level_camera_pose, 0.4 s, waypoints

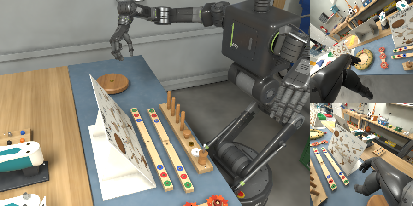R -130 586 1205, 30 91 -29, -69 -1 -72, 46, tips 15 17 124, 24 77 125, 6 77 125, -10 40 66, -21 39 60. L 361 468 652, 0 100 0, 70 0 71, 96, tips 15 12 123, 21 -106 124, 4 -106 125, -13 -107 122, -28 -104 102. Base. Camera 852, 0 58 82, 100 0 0
R467646551530591471431499428046t500500500i500500500m500500500r500500500l500500500 L590617413500600500570500571096t500500500i500500500m500500500r500500500l500500500 B500500500

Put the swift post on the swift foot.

R480654514535591477446499416046r500499500 L590617413499600500570501571096
